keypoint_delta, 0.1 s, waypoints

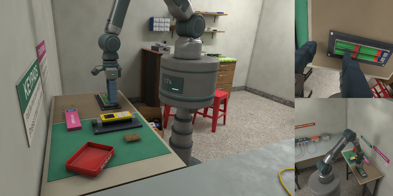R -158 313 853, 1 100 1, -31 0 95, 72. Base. Camera 351, 1 34 94, 100 -3 0

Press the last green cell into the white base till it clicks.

R500508500501500496499500504 B500500500
